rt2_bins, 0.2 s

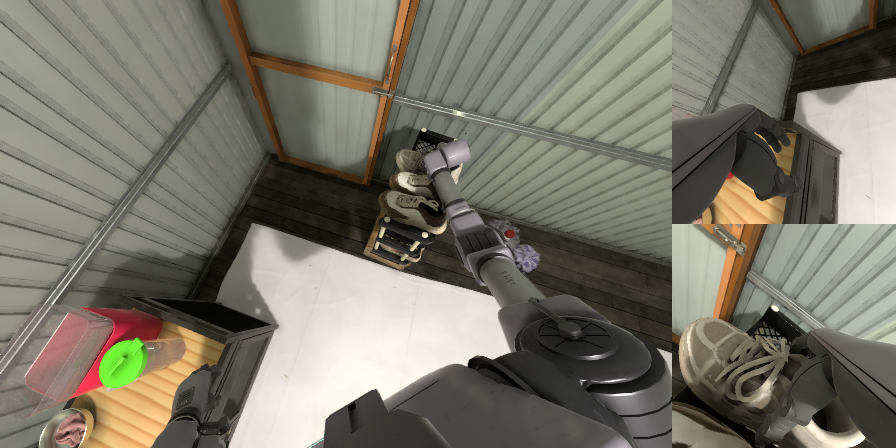R 537 -620 155, 0 0 -100, 66 -75 0, 90, tips 15 -11 123, 25 93 125, 5 94 125, -15 94 122, -38 93 107. L 180 359 174, -19 12 -97, -98 3 20, 42, tips 15 -18 124, 23 -75 125, 5 -75 125, -13 -75 122, -34 -75 109. Base. Head -26 69. Camera 210 -24 912, 33 -16 -93, -44 -90 0

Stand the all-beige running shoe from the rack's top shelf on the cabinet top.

0 128 128 128 128 128 128 25 128 128 128 128 128 127 128 126 128 128 126 128 129 125 130 128 128 128 128 128 128 144 128 128 128 128 128 128 128 128 128 128 128 128 128 128 128 128 128 128 128 128
